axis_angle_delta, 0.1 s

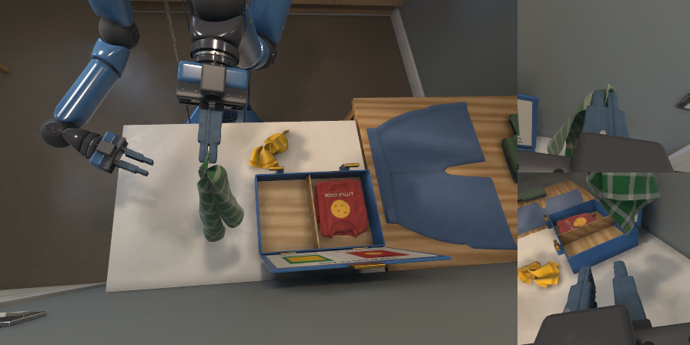R 499 -177 258, 36 90 -24, 93 -37 0, 22. L 605 25 590, 94 -11 -32, -7 -99 13, 2. Base. Camera 751 64 947, -31 9 -95, 6 100 7

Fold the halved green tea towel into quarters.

right position: 0.1 0.4 -0.1; rotation: 0.01 0.02 -1.00 0.5
left position: 0.2 0.4 0.0; rotation: -0.09 0.04 1.00 5.0; gripper: 0.0
base: 0.0 0.0 0.0
